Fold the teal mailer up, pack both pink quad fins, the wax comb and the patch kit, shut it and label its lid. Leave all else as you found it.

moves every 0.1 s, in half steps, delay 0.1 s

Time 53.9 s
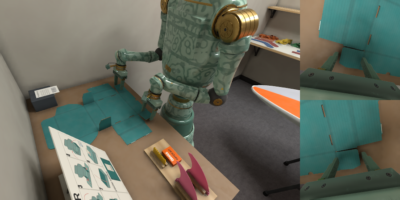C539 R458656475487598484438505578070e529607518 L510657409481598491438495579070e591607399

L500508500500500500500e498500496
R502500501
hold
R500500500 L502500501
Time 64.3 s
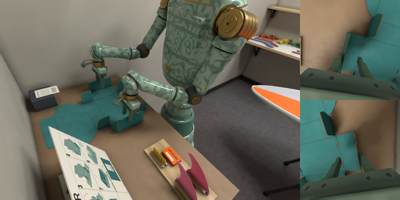C539 R432644460497599490439506579041e496598500 L485645390490599500438494579032e560604395

R483504522503500503500 L515504479497502497500
R491512513 L509514489
R499522504 L503524497
R502522501 L500522500
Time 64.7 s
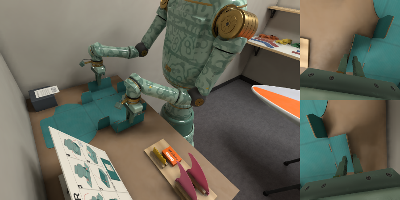C539 R429645464495600492439504579018e494597503 L488647386491600497439497579017e563605392

R501516498 L500516500
R501508498 L500508500
hold
R500500500
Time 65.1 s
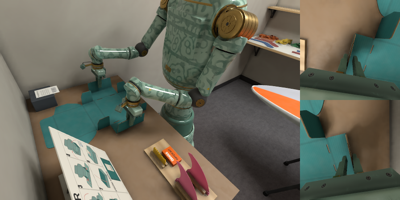C539 R429649464495600492439504579018e494597503 L488650386491600497439497579017e564605391

hold
R500500500500500500482 L500500500500500500483
hold
hold
hold
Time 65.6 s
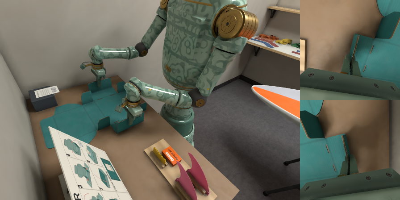C539 R429649464495600492439504579002e494597503 L488650385491600497439497579002e564605391

R501498498 L500496503500498500500
R502488501502500501500 L499486504498498499500
R502476501505500504500 L496474505497498497500
R503468497509498505500 L495464506494498495500
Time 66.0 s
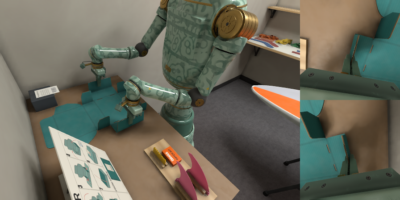C539 R429647464494600493439502580002e494597503 L488648386492600496439498579002e563605392

R506464490510498506500 L492458512491498492500
R514462481509498508500 L485456521488498492500
R523460470508498507500 L477456530490500494500e459486538
R530462462506498505500 L472460539495500496500e458484524
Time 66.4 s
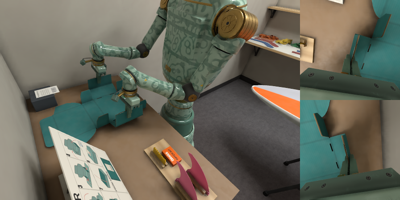C539 R430639462488599501440492579002e496597500 L485640389498599488439508579002e557604399

R534468455 L468466543497498497500e458482512
R535478454500498500500 L468476546e461482503
R534486458 L469484542e467484498
R523492470 L478492531503500503500e478488494
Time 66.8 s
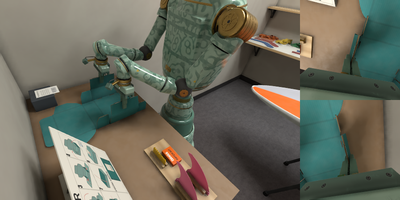C539 R437633453486599503440489579002e501598492 L478634398500599485439512579002e548600402

R512498486495498496500 L491496513506500505500e495496488
R490504515487498491500 L512502484513498509500e526512467
R472508539479498485500 L530508460521498515500
R468516546476500482500 L536518452524498518500
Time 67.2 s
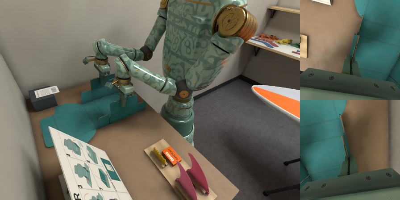C539 R437633453491600497439497579002e502598490 L478634398495600492439504579002e547599398

R472522542476500482500 L532524457524498518500
R478522531482500484500 L525522468518498513500
R486518519489500491500 L514516481511498509500
R492510512 L506510490
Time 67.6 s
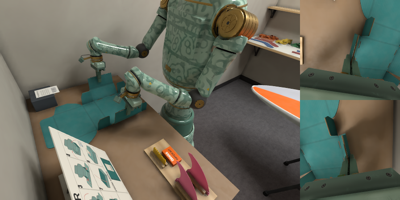C539 R431638461503598481440517578002e495596497 L485638390483598508440483578002e563604386

R499502504
hold
L500498500
hold
hold
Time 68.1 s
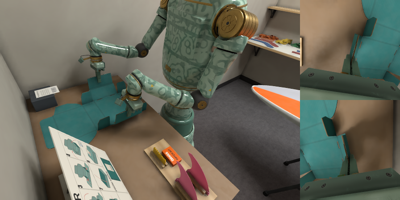C539 R431639461503598481440517578002e495596498 L485639389483598508440483578002e564604385

L500498500
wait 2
R502498501500500500540 L500496500500498500540
R502496501500500500540 L500492497500498500540
R503494503500498500540 L501476496500500500540
R509492508500498500512 L505456494500500500540
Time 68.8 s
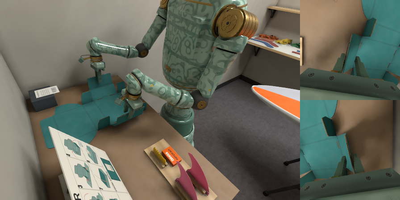C539 R431638461503598481440517578038e495596498 L485638389483598508439483578042e563604386

R526488522 L508436491500500500540
R544486535 L507428492500500500528e478492492
R559484545 L495450515493500499500e473486474
R563486549e559526511 L483482538487500497500e466484476
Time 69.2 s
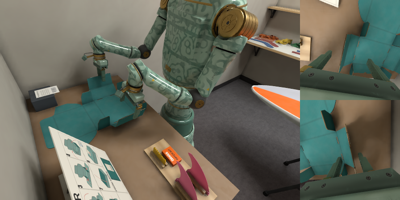C539 R438635467503598481440517578050e504601499 L486624388483598508440483578110e559602384

R553492540e547520509 L477498551487498494500e460486500
R538498530e534512503 L472500557488500495500e458490527
R530500523e528508501 L470498556487500497500
R534500519501500498500e530508499 L470500556487500497500
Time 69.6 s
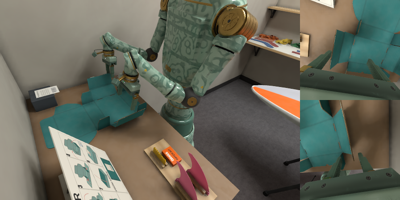C539 R447634475503598481440517578050e512604501 L481623397486599499439493579110e552600386

R549500513506500500500e545510497 L464506564490500499500
R563502510511500502500 L453518570493500502500
R571504503516500503500 L451546566
R569508499519500503500e562508511 L453572554497502503500
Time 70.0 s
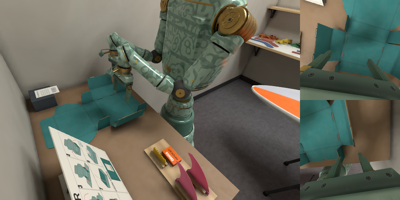C539 R460634479502599487440512579050e526607501 L471627413488599490438501579110e540595394

R562510498514498502500e551506520 L468578531
R551510499510498501500e541502520 L487572512
R543512500508500499500 L497566503e508506499
R535514499508500499500 L500558500e507506501
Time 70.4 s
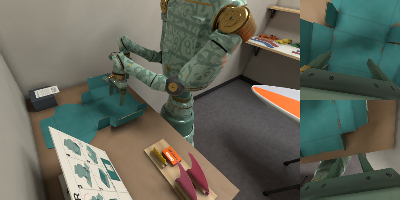C539 R471636478500600496439503579050e534607505 L465642419488599488439502579110e536593394

R520510499506500500500 L502536501
R508504499 L500516500
R503502500 L501506498
hold
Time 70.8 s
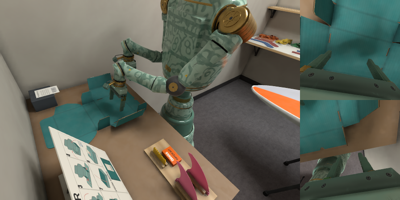C539 R476638478500600500439500579050e537608507 L465650419487599489439501579110e537593395

hold
hold
R500518497500500500460 L503516500
R500536494500500500460 L503532500
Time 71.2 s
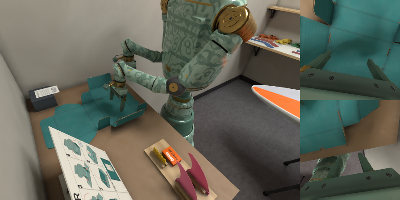C539 R476638478500600500439500579049e537608507 L465651418487599489439500579110e537593394

R498538496500500500464 L503534500
R498532496 L501530498
R498524496 L501526498
R495520496 L500520500
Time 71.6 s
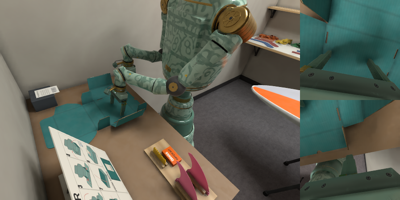C539 R476646477500600500439500579000e534608515 L466659418487599489439501579110e537593395

R493516496 L502516501
R494512498 L502514501
R497506497
R497502497 L502516501
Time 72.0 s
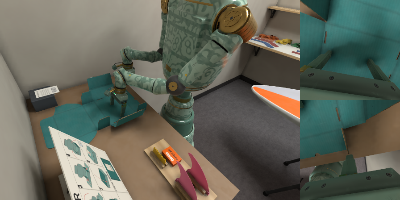C539 R475650476500600500439500579000e532607517 L466660418487598489439501579110e537593396

hold
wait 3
R494502498
R488500492
R485490490
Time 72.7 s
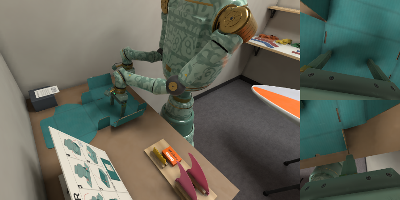C539 R474650476500600500439500579000e531607517 L466660418487598489439501579110e537593396

R485480487
R479472485
R470468479
R463470473e469496460
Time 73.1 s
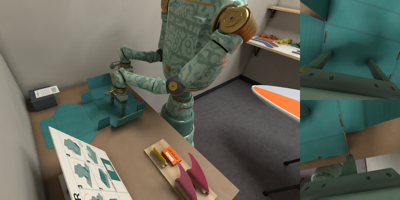C539 R471646473500600500439500579000e529608512 L465660418486598489439501579110e537593396

R459474468e462494462
R455484466
R452494464
R452504464
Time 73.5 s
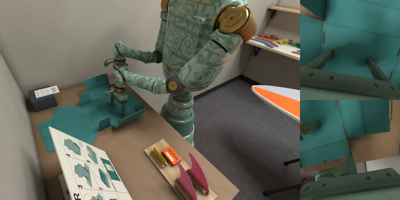C539 R464640468500600501439500579000e522606503 L465660418486598488438501579109e537593396

R455514466
R463524473
R470530482
R479534490
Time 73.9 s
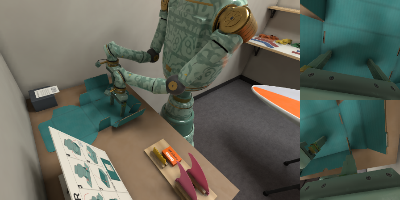C539 R454639460499600500439500579000e512603498 L465660418486598488438501579109e537593396

R491532498
R511512512
R521488518
R499470502499498502500
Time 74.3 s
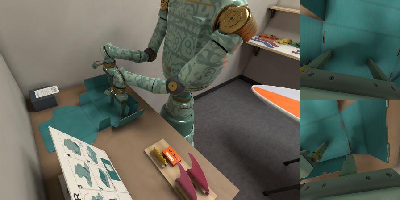C539 R452640458499600499439500579000e509603498 L465660418487598489438501579109e537593396

R464460474495500506500
R440472456491500511500
R424490445490500515500
R413500438487500518500
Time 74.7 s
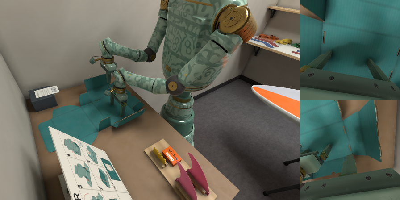C539 R446633454495600495439500579000e506601494 L465660418487598489438501579109e537593396

R407502433485500521500
R407504433483500522500
R410504436485500521500
R416506441486500519500
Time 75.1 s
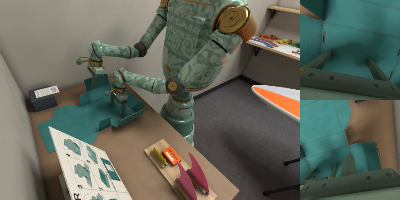C539 R427634439481597486439500579000e491593493 L465660418487598489438501579109e537593396

R425512446486500517500
R436518452488500514500
R446518461492500512500
R466512476495500509500
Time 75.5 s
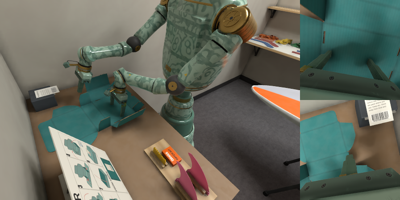C539 R411636426470593477439500579000e481582486 L465660418487598489438501579109e537593396

R484506488
hold
hold
hold
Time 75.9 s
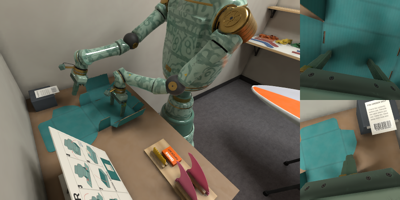C539 R406638423467591475439500579000e479578483 L465660418487598489438501579109e537593396

hold
hold
R499532489500492500500
R499560480500488500500
R504554490500492500500
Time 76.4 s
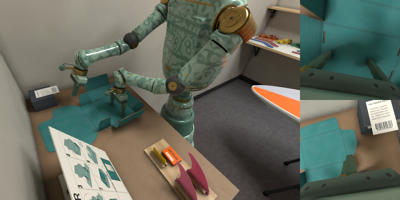C539 R406641422468591474437500578000e478576481 L465660418487598489438501579109e537593396

R510534504
R511514509500498500500
R511496509501500498500
R515488510504500495500
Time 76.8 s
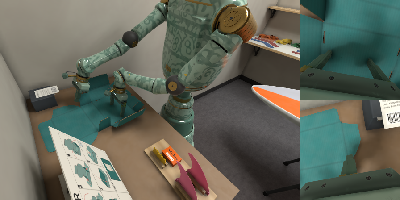C539 R408649422468591473434500575000e479575479 L465660418487598489438501579109e537593396

R515486513504500495500
R518484519505500494500
R523484522507500492500
R526484525507500492500
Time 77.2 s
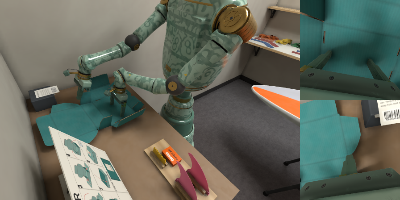C539 R411645424471592475434500575000e481581484 L465660419487598489439501579109e537593396

R529486525505500491500
R532490527506500490500e512520523
R535494527509500489500
R539500531509500489500
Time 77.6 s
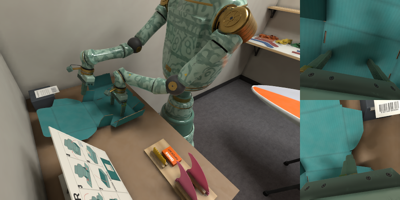C539 R417640430476595479434500575000e484586489 L465660419487599489439501579109e537593396

R541506532508500491500
R539516531508500491500
R536524529506500490500
R532530525506502490500
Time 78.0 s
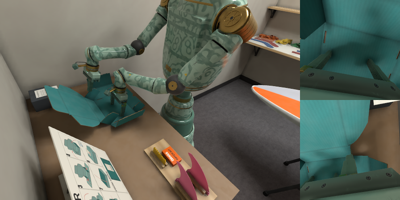C539 R425638436480596483434499575000e489591493 L465660419487599489439501579109e537593396

R527534521508502491500
R520538517
R515540513502500494500
R506536508
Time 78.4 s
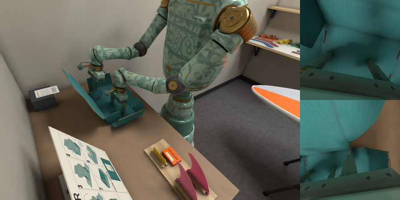C539 R431640440484598487434499575000e492594495 L465660419486598489439501579109e537593396

R500534503
R496532499
hold
hold
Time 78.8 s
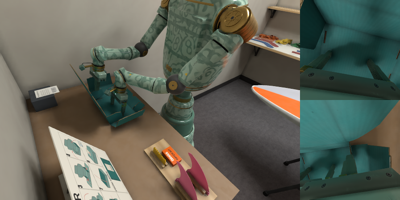C539 R432641442485598488434499575000e493595496 L465660419486598488439501579109e537593396

R502530501
R508528507
R509526508
R508524507
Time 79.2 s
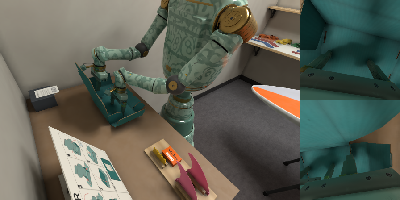C539 R434642443485598488434499575000e494596497 L465660419486598489439501579109e537593396

R508524507
R506526505
R503522503
R498518499
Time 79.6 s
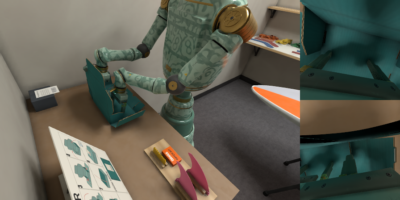C539 R437644445485598488434500575000e497598499 L465660419486598489439501579109e537593396

hold
hold
L502486494500498500460
L502456494501502498460
L504432498504518493463
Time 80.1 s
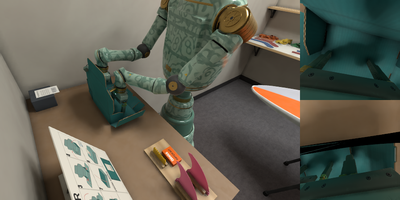C539 R436644445485598488434500575000e497598499 L466657418487598489439501579086e538594395

L511430499503536487500e496494480
L518434500504556483500e493490475
L524442500506572481500
L527456499502576486500
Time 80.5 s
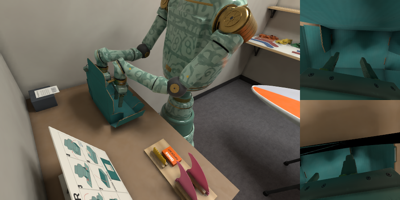C539 R436644445485598487434500575000e497598499 L469644419493600494461502592065e537593392

L528472498498570493500
L532482496498568496500
L536488495498566496500
L539492494497562497500
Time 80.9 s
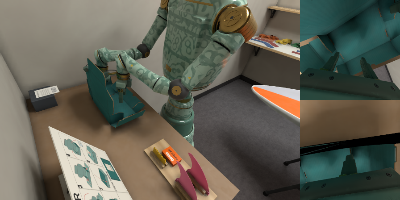C539 R436644445485598487434500575000e497598499 L476637419497600498516503599065e539593386

L544498495497560497500
L554508496497556497500
L562516498498550499500
L568524501500542497500
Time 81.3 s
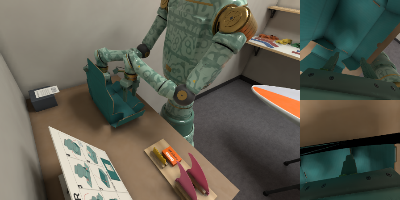C539 R436644445485598487434500575000e497598499 L486636418497600497558504581065e545595379

L567528502500536497500
L543522503498522499500
L517510502498510499500
L503504500
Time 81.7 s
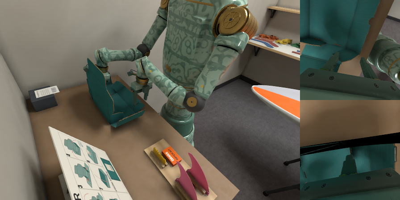C539 R436644445485598488434499575000e497598499 L500641418497600498578504563065e555597374

L498502499
hold
hold
hold
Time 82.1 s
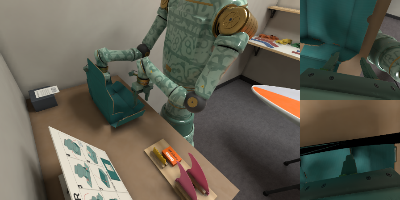C539 R436644445485598487434500575000e497598499 L500641418497600497579504562065e555597374

hold
L496502499
hold
L496502499
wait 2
L492512493496500505500
